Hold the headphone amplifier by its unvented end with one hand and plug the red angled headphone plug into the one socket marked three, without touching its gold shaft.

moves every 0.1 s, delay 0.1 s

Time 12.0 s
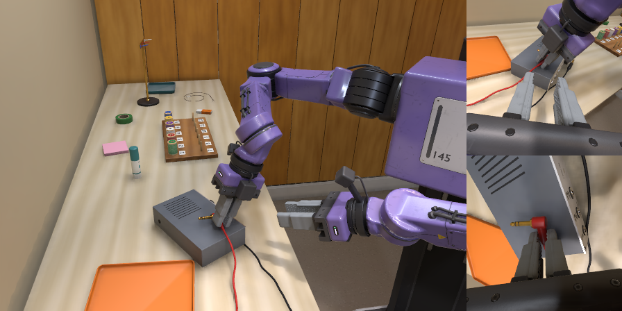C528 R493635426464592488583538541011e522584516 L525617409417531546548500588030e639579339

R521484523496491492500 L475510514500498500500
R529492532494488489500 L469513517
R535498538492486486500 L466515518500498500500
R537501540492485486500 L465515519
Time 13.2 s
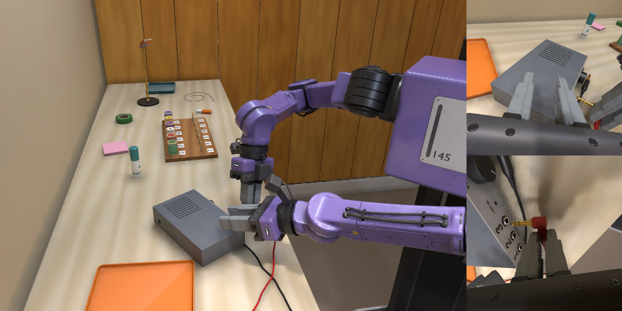C528 R510643444494595468578525558011e553601535 L496630424414531541543500590030e616590365

R500503499 L497516501
L499514501
L500513500
L501514500
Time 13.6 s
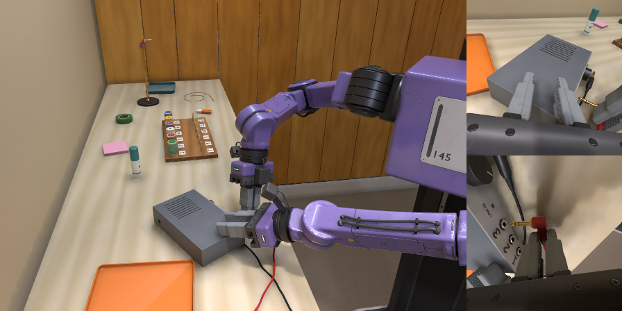C528 R510644444493595468577525558011e553601535 L495634425414530541543500590030e615594369

L500515499
hold
L498515498
hold
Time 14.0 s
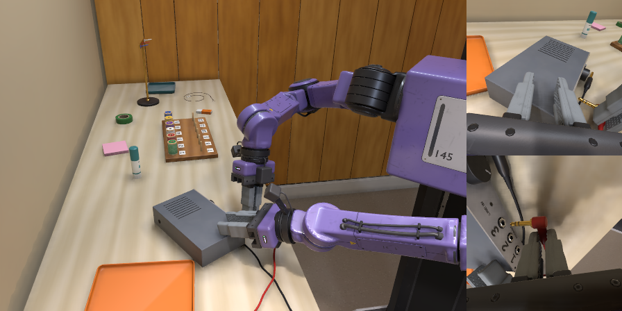C528 R510644444493595468577525558011e553601535 L495634425413527542543500590030e616597369

hold
hold
hold
R496502499
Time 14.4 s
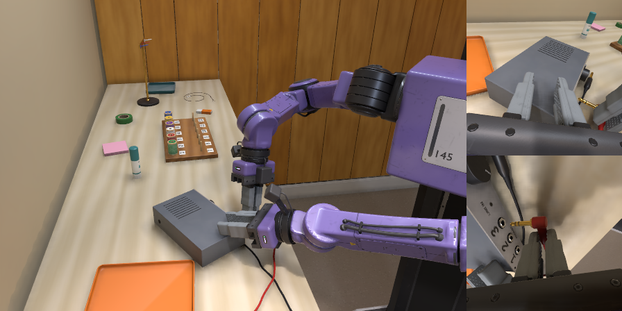C528 R510644444493595468577525558011e553601535 L495634425413527542544500590030e616598369

R495503499
R494503499
hold
hold
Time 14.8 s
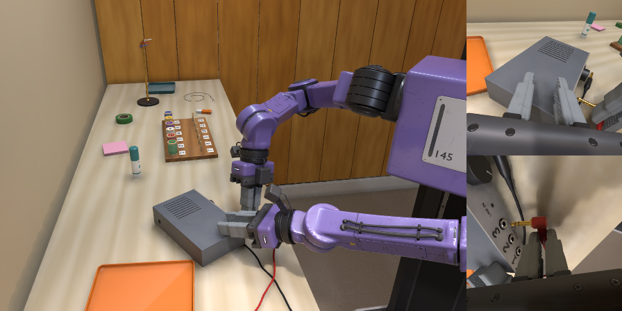C528 R510644444493595468577525558011e553601535 L495634425413527542544500590030e616598369

hold
R496501499501500499500
R494501498
R493501497501499499500
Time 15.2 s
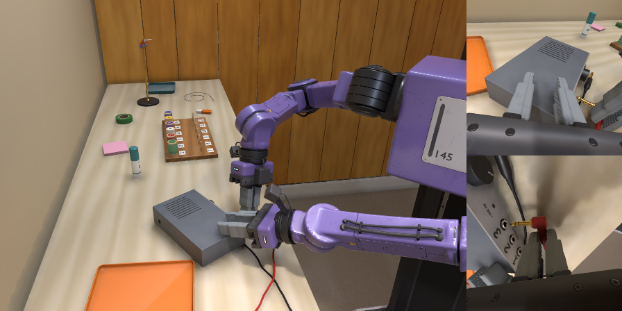C528 R509644444493595468577525558011e552601535 L495634425413527542544500590030e616598369

R493501496
R493501495
R492502495
R491502494
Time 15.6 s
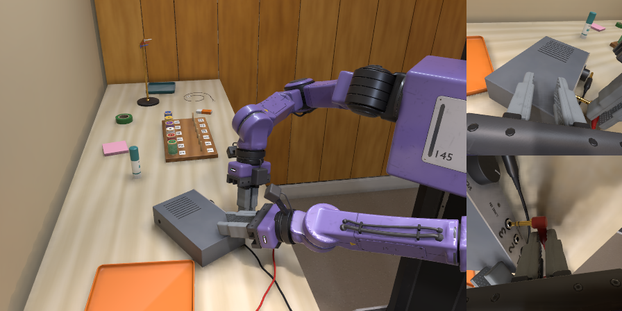C528 R508644443494595469577524559011e550600534 L495634425413527542544500590030e616598369

R491502494
R491502493
R491502493
R491502494
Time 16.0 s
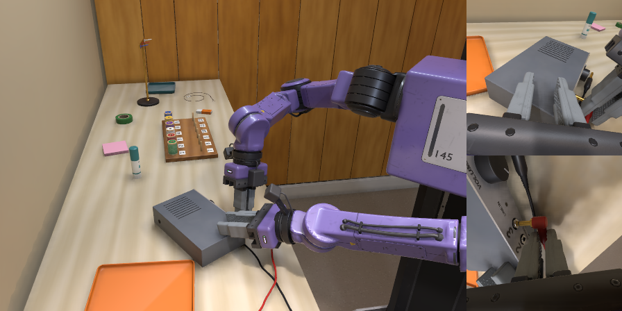C528 R506644441494595469577524559011e547600532 L495634425413527542544500590030e616598369

R490502493
hold
R490502494499500501500
R491502494
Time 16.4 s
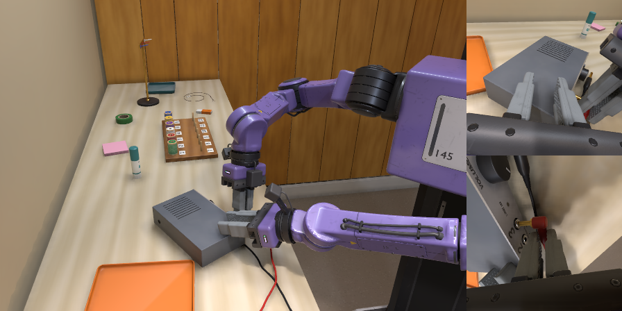C528 R505644441495595470578522559011e545599531 L496634426413527542543500590030e616598369

hold
hold
hold
R492502496498498503500
R493502497497496503500
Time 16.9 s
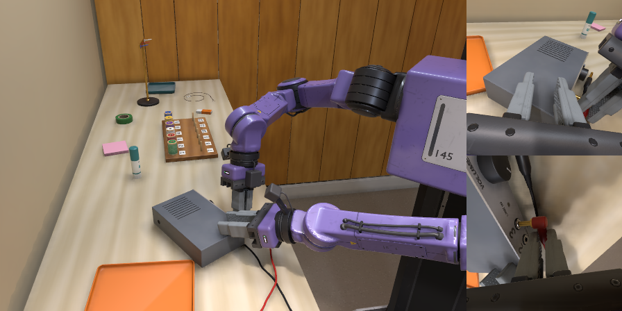C528 R505644440496595470578522559011e544599531 L495634425413527542543500590030e616598369

R493502497
R495502498
hold
R495502497499499501500
L498515498
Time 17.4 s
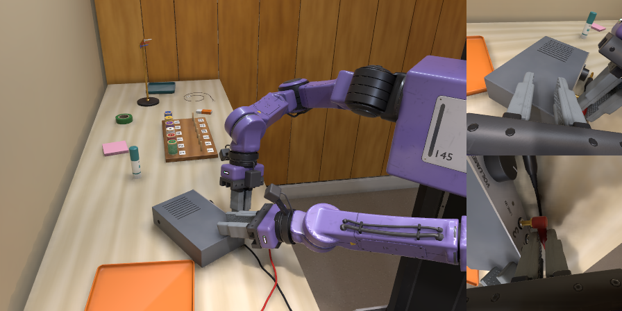C528 R504644440495595468576525561011e545600531 L495634425413527542543500590030e616598369

hold
hold
R496502499
R497502499500499501510
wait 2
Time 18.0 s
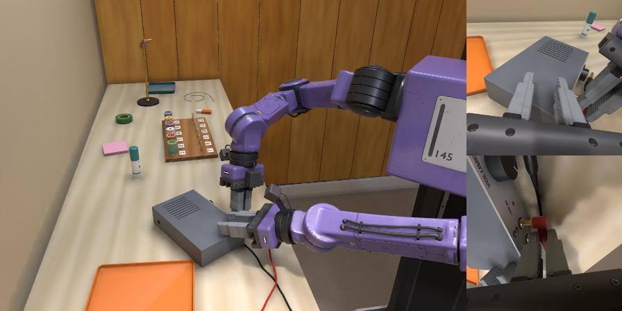C528 R504644440494594468575526561021e545600531 L495634425413527542544500590030e616598369

R498502500
R498501500500500499500
R497498500501500498500
R497494501502500497500
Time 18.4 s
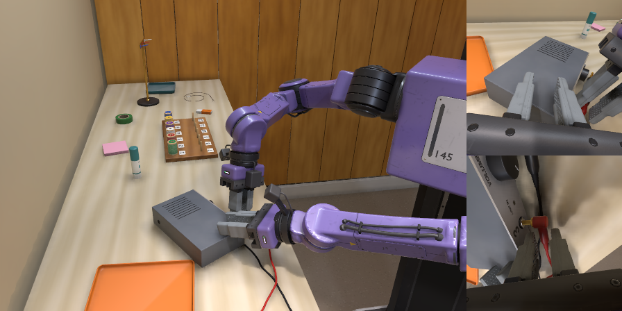C528 R504644440494594468575526561021e545600532 L495634425413527542544500590030e616598369

R496490501503499496500
R496489503505499494500
R497491508506499492500
R500494514508499491500
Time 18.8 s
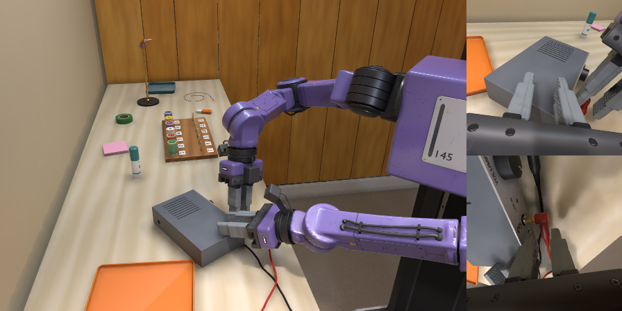C528 R504641440497596471575521562021e543598531 L495634425413527542544500590030e616598369

R503499521508499490500
R506504524508499491500
R506511521507499492500
R504516514506499493500
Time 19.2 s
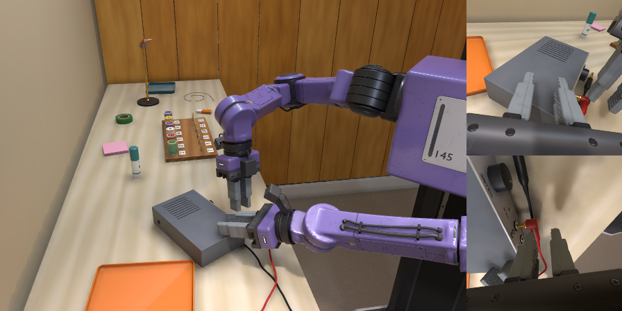C528 R505639446507597479576508564021e541595531 L495634425413527542544500590030e616598369

R501520506
R498520501
R494515497
R491508494
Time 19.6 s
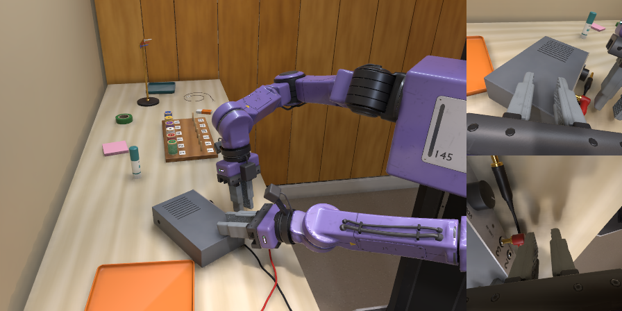C528 R507644450513598484576501565021e541594531 L495634425413527542544500590030e616598369

R489504492
R488502491
R488502491
R486502490
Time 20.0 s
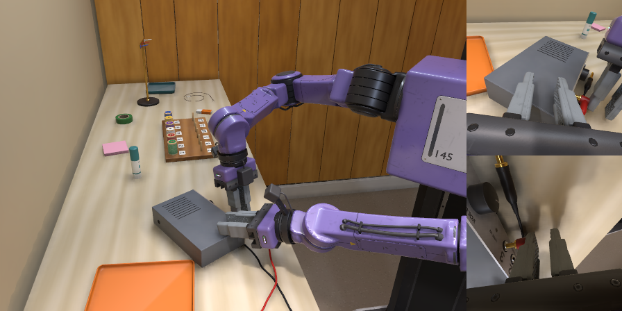C528 R505646449514598484576500565019e539594530 L495634425413527542543500590030e616598369

R486503490 L498515498
R487503491
R490502492 L498515497
hold
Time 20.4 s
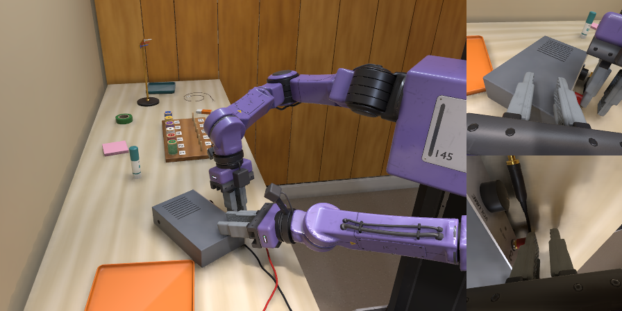C528 R503646447514598485576499565019e536593528 L495634426413527542543500590030e616598369

R492503495
hold
hold
R497501500 L498506498
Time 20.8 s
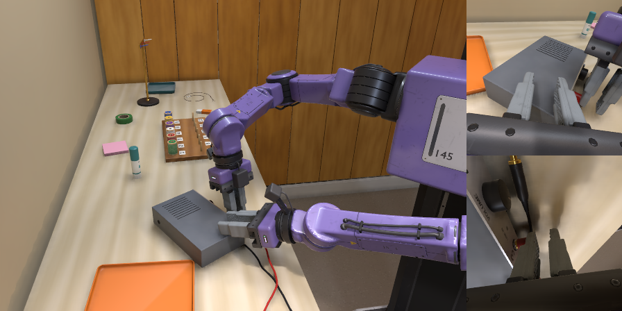C528 R503646447514598485576499565018e535593527 L496634426413527542543500590030e616598369

R501499503 L499497498499500496505
R503489504 L504486496
R503477504 L513476494499500498513
R504463501501500500500 L527470489
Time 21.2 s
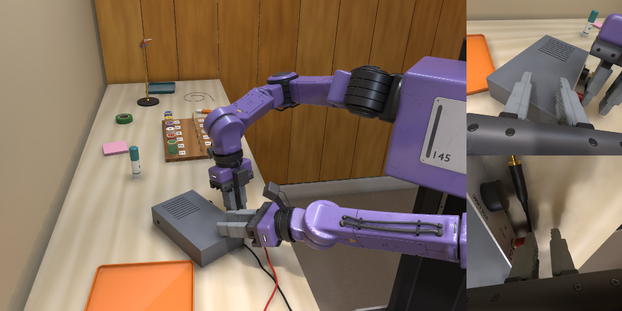C528 R503645447514598484576500566021e537594528 L496633424414530541543499590047e616595367

R503457497503500500500 L540471484499500500515e524478457
R499466489509499498500 L546473479e532480453
R495481481515499496500 L549474477500500500514
R492493475519498494500 L550474476
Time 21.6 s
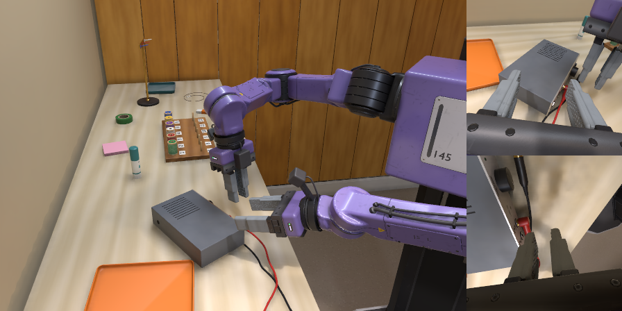C528 R503632446515598490575496565021e534590527 L508623419414531541543500590076e623588355

R491498471521498494500 L551474475500500500512
R491499470521497494500 L549474476
R492500471520498495500 L546476478500501500505
R493502476517498496500 L537480483
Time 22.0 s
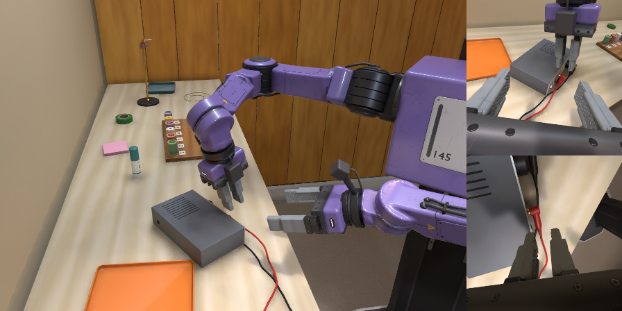C528 R500631437522597513573475564021e518579511 L525615411414531540542500591094e636582341

R495505481513499497500 L528486487
R497510488508499498500 L517492493
R498515494 L508496497
R499516497
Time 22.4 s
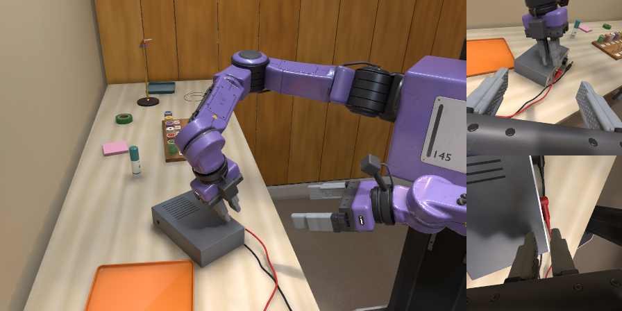C528 R499633431525593528571463560021e510571496 L533610407414531541543500590094e646577335

R500515499
R500510500
R499507502
R493507508501498500500
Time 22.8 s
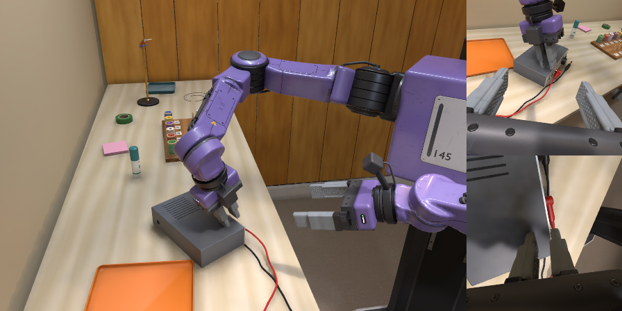C528 R499636430525593528571463560020e510571494 L534610407414531541543500590094e646576334

R485507516501497500500
R475507526501495500500
R468507533501493500500
R462507536501492500500
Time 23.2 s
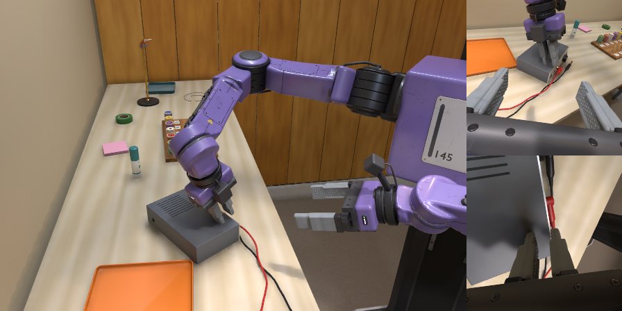C528 R494636434524593528568463564020e510572496 L534610407414530541543500590094e647577334

R459507536501492500500
R456507532501494500500
R453507529502496501500
R451507523502499501500
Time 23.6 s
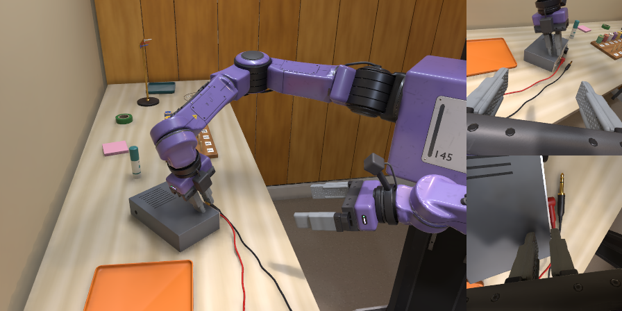C528 R482636444522593529562463569020e512573500 L534610407414530541543500590094e647576335

R449507517502502501500
R449507509502507501500
R450507501502511502500
R454507494502516502500e489500458
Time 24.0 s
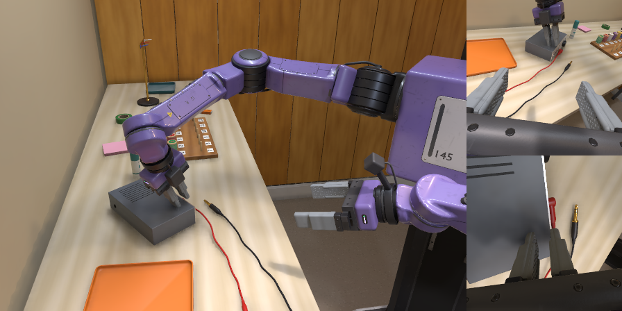C528 R467636449524593529564462567019e510571495 L534610407414530541543500590094e646576335

R459507489501519502500
R467507485501521501500
R473507483501520501500
R479507484502516500500
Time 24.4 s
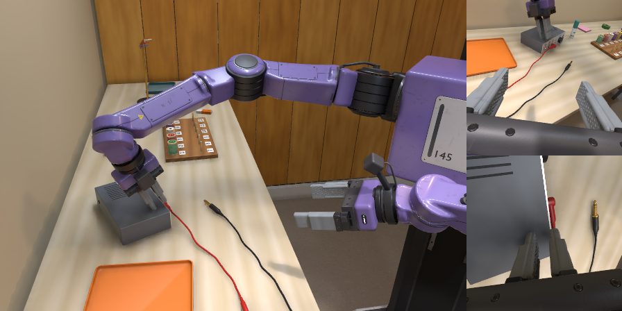C528 R455636445529592524577462552019e507571480 L534610407414530541543500590094e646577334

R483507485501512500500
R489507490501507500500
hold
hold
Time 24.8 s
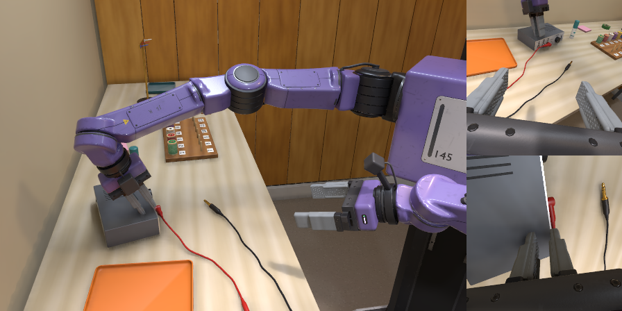C528 R451636441533592521583461541018e506573467 L534610407414530541543500590094e646576334

hold
hold
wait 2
L496502499
L495502499
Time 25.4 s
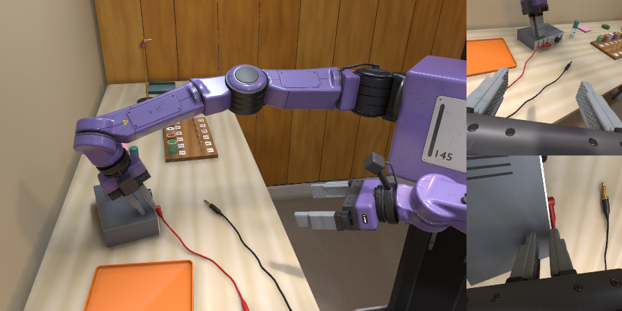C528 R451636441533592521583461540018e506574466 L535609407414530541543501590094e647577334

hold
hold
hold
R496498499
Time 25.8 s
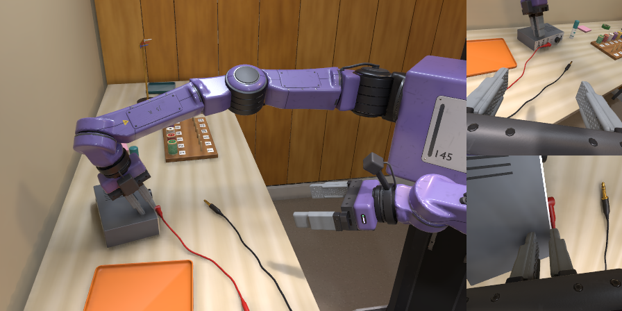C528 R451636441533592522583461540018e506574466 L534610407414530541543501590094e646577335

R497488499500500501512
R501476500
R509465503500500501529 L500500500
R519457506
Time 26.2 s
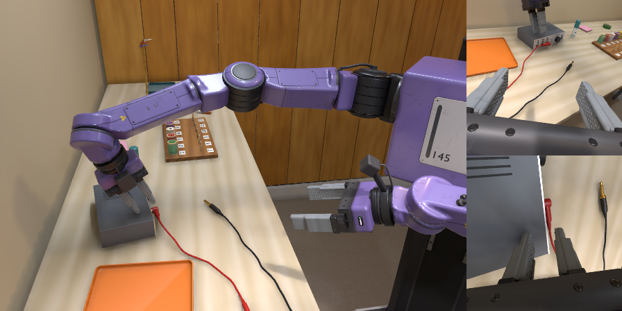C528 R450632440532592522583461540044e506571467 L533610407414531541543500590094e646577335

R527454508500500500524
R530456509
R530459507500500499511
R525466505
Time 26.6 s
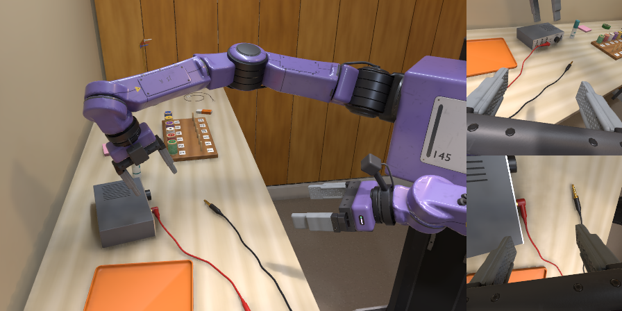C528 R458617443531593521583462540094e507564480 L533610407414531541543500590094e646576335

R520474504
R512485503
R506493501
hold
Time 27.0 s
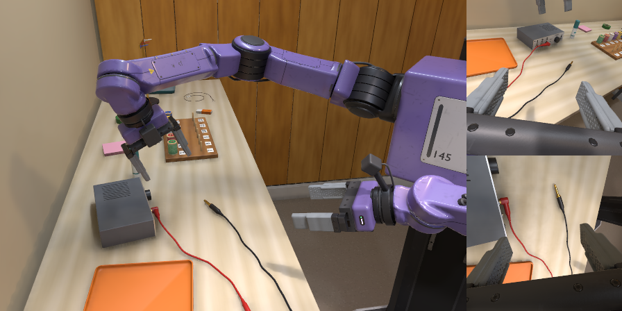C528 R464609444532592521583462541094e509561488 L533610407414531541543500590094e646576335

R501499500
hold
hold
hold
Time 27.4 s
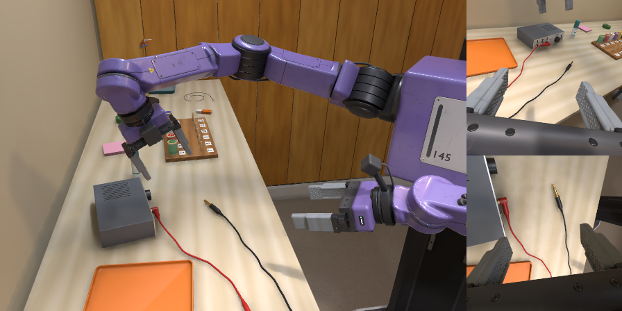C528 R464609444532592522583462540094e509560488 L533610407414531541543500590094e646576335

hold
hold
hold
hold
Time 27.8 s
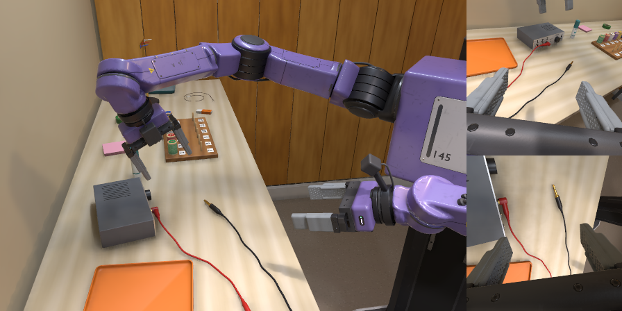C528 R464609444532592522583462540094e509560488 L533610407414531541543500590094e646576335

done
